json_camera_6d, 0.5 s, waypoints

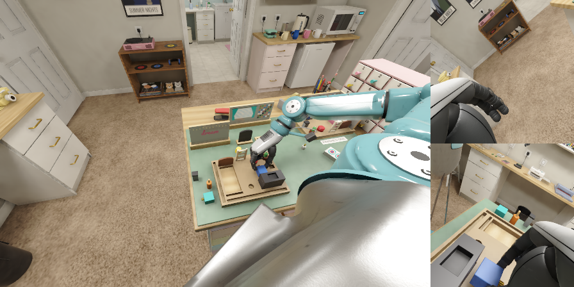R 163 83 567, 5 84 55, -98 16 -15, 14, tips 15 26 124, 15 65 125, 7 45 63. L -459 243 234, 0 67 74, 37 68 -63, 60, tips 15 -9 125, 24 -84 125, 7 -84 125. Base. Head -42 47. Camera 533, 0 -68 -73
{"right": {"position": [0.163, 0.083, 0.567], "rotation": [0.209, 0.526, -0.824, -0.976, 0.159, -0.146], "gripper": 0.014, "thumb": [0.015, 0.026, 0.124], "index": [0.015, 0.065, 0.125], "middle": [0.007, 0.045, 0.063]}, "left": {"position": [-0.459, 0.243, 0.234], "rotation": [0.929, -0.276, 0.247, 0.371, 0.685, -0.627], "gripper": 0.060, "thumb": [0.015, -0.009, 0.125], "index": [0.024, -0.084, 0.125], "middle": [0.007, -0.084, 0.125]}, "base": [0.000, 0.000, 0.000], "head": [-0.735, 0.822]}

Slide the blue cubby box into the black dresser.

{"right": {"position": [0.164, 0.088, 0.564], "rotation": [0.214, 0.518, -0.828, -0.975, 0.162, -0.151], "gripper": 0.000, "thumb": [0.017, 0.038, 0.121], "index": [0.017, 0.054, 0.122], "middle": [0.007, 0.045, 0.063]}, "left": {"position": [-0.459, 0.243, 0.234], "rotation": [0.929, -0.276, 0.247, 0.371, 0.685, -0.627], "gripper": 0.059, "thumb": [0.015, -0.010, 0.125], "index": [0.024, -0.084, 0.125], "middle": [0.007, -0.083, 0.125]}, "base": [0.000, 0.000, 0.000], "head": [-0.736, 0.822]}
